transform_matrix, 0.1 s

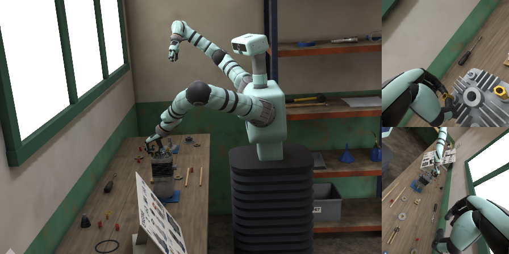R 439 -439 551, 9 -2 -100, 34 94 1, 12, tips 14 22 91, 14 57 92, 6 36 63. L 500 154 223, 0 0 -100, -99 14 0, 1, tips 16 -29 90, 16 -48 91, 5 -38 53. Base. Camera 191 1995 886, 7 -96 -28, -100 -5 -7
right matrix: -0.936 0.339 0.089 0.439 0.338 0.941 -0.025 -0.439 -0.092 0.007 -0.996 0.551; gripper: 0.012; thumb: 0.014 0.022 0.091; index: 0.014 0.057 0.092; middle: 0.006 0.036 0.063
left matrix: -0.142 -0.990 0.001 0.500 -0.990 0.142 0.002 0.154 -0.002 -0.001 -1.000 0.223; gripper: 0.001; thumb: 0.016 -0.029 0.090; index: 0.016 -0.048 0.091; middle: 0.005 -0.038 0.053
base: 0.000 0.000 0.000

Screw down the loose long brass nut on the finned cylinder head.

right matrix: -0.937 0.339 0.088 0.440 0.338 0.941 -0.025 -0.439 -0.091 0.006 -0.996 0.550; thumb: 0.015 0.021 0.090; middle: 0.006 0.036 0.062
left matrix: -0.098 -0.995 0.004 0.502 -0.995 0.098 -0.005 0.153 0.005 -0.005 -1.000 0.223; gripper: 0.000; thumb: 0.016 -0.031 0.089; index: 0.016 -0.047 0.091
